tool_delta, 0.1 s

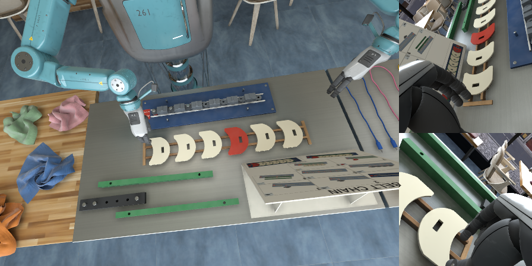R -257 657 261, 0 100 1, 11 1 -99, 19, tips 15 23 124, 15 71 125, 7 43 74. L 414 581 386, 0 100 0, 75 0 67, 56, tips 15 -11 124, 21 -82 126, 4 -83 125. Base. Camera 736, -9 93 37, 100 10 0

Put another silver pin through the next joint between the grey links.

R453539500500500500499t500500500i500499500m500500500 L500500500500500500501t500500500i500500500m500500500
